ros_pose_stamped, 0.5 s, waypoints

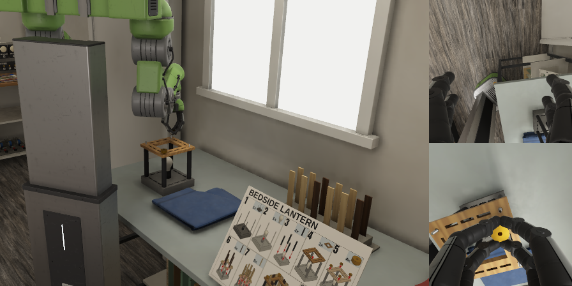R 504 -95 232, 0 0 -100, 66 -75 0, 0, tips 19 -6 146, 18 6 146, -18 5 146, -18 -7 146. L 469 422 341, 0 -1 -100, 75 -66 0, 126, tips 18 74 147, 18 -74 147, -18 -74 147, -18 74 147. Base. Camera -1151 -778 826, 90 27 -34, 29 -95 4
right_pose: {position: {x: 0.5042, y: -0.0953, z: 0.2319}, orientation: {x: -0.936, y: -0.353, z: 0.001, w: 0.000}}
right_gripper: {position: 0.0000}
right_thumb: {thumb_x: 0.0188, thumb_y: -0.0058, thumb_z: 0.1463}
right_index: {index_x: 0.0184, index_y: 0.0056, index_z: 0.1462}
right_middle: {middle_x: -0.0184, middle_y: 0.0049, middle_z: 0.1463}
right_ring: {ring_x: -0.0184, ring_y: -0.0066, ring_z: 0.1461}
left_pose: {position: {x: 0.4694, y: 0.4216, z: 0.3407}, orientation: {x: 0.911, y: 0.413, z: -0.002, w: 0.002}}
left_gripper: {position: 0.1261}
left_thumb: {thumb_x: 0.0184, thumb_y: 0.0740, thumb_z: 0.1466}
left_index: {index_x: 0.0184, index_y: -0.0741, index_z: 0.1465}
left_middle: {middle_x: -0.0184, middle_y: -0.0741, middle_z: 0.1465}
left_ring: {ring_x: -0.0184, ring_y: 0.0741, ring_z: 0.1465}
base: {forward: 0.0000, left: 0.0000, turn_left: 0.000}

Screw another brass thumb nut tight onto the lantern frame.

right_pose: {position: {x: 0.5224, y: -0.0809, z: 0.2239}, orientation: {x: -0.930, y: -0.368, z: -0.002, w: 0.001}}
right_thumb: {thumb_x: 0.0185, thumb_y: 0.0036, thumb_z: 0.1420}
right_index: {index_x: 0.0184, index_y: -0.0082, index_z: 0.1399}
right_middle: {middle_x: -0.0184, middle_y: -0.0084, middle_z: 0.1401}
right_ring: {ring_x: -0.0184, ring_y: 0.0071, ring_z: 0.1398}
left_pose: {position: {x: 0.4695, y: 0.4222, z: 0.3405}, orientation: {x: 0.911, y: 0.413, z: -0.003, w: 0.003}}
base: {forward: 0.0001, left: 0.0001, turn_left: 0.000}
